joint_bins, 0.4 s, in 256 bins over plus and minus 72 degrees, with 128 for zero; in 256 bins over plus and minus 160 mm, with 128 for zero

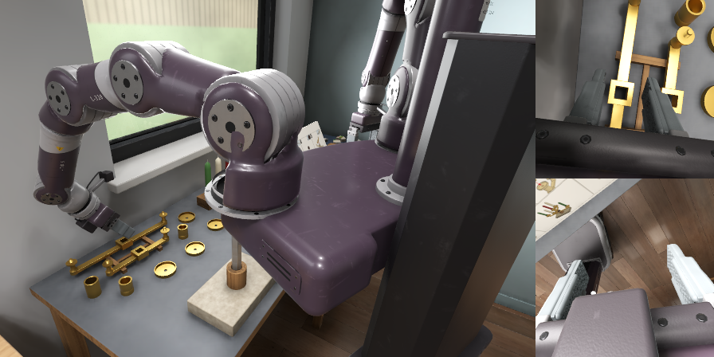R joints 38 9 47 100 0 24 -38, 311 -385 239, 0 0 -100, 0 -100 0, 94. L joints 29 80 13 57 50 49 41, 527 297 67, 20 -54 -82, -94 -34 0, 44. Torso joints 816. Base. Camera -255 400 582, 72 -54 -44, -58 -81 5

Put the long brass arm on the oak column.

128 128 128 128 128 128 128 255 128 140 125 118 127 129 129 118 128 128 128 128
